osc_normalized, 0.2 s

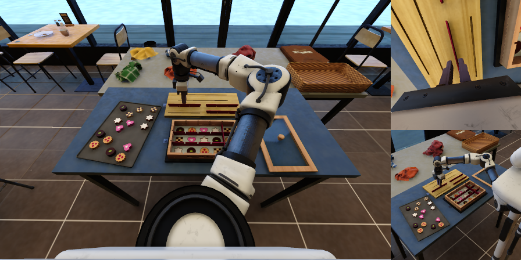R 814 57 45, 0 -1 -100, -100 1 0, 15. Base. Head 0 52. Camera 245 0 511, 62 0 -78, 0 -100 0

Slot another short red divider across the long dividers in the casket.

[-0.009, 0.003, -0.081, 0.014, 0.001, -0.002, 0.73, 0.000, 0.000, 0.000, 0.000, 0.000]
